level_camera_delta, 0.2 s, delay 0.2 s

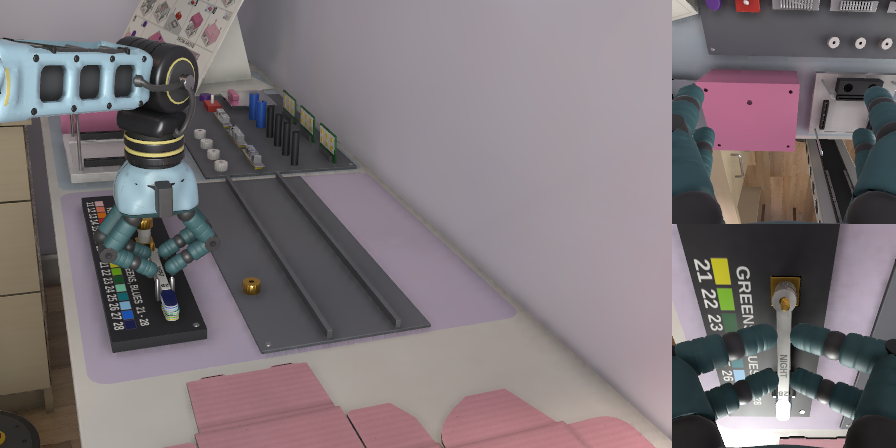R -163 413 713, 0 100 0, 92 0 39, 7, tips 19 -12 109, 19 12 109, -19 12 109, -19 -12 109. L -259 192 1291, 0 100 0, 38 0 -92, 112, tips 19 66 131, 19 -66 131, -19 -66 131, -19 66 131. Base. Camera 1216, 3 43 90, 100 -8 0

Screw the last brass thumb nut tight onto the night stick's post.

R538481505500439500512t500494500i500506500m500506500r500494500 L500500500500500500500 B500500500
